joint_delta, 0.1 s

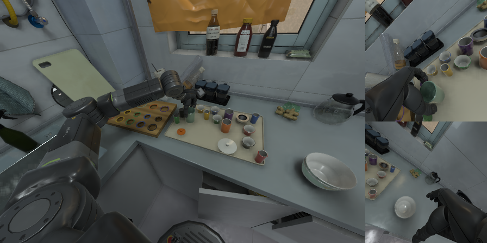R joints 113 63 -67 121 83 -98 56, 444 -256 1054, 0 0 -100, 100 0 0, 96, tips 15 -12 123, 21 106 124, 4 106 125, -13 107 122, -28 104 102. L joints 87 60 -73 107 58 -75 52, 562 294 874, 0 0 -100, -100 -8 0, 68, tips 15 -5 125, 24 -88 125, 6 -88 125, -10 -40 66, -21 -39 60. Torso joints 188. Base. Head 32 37. Camera 145 46 1273, 58 42 -70, 52 -85 -8

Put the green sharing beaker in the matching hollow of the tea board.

L488502497501489511505493t500494500i500504500m500504500r500500498l500500498 B500500500
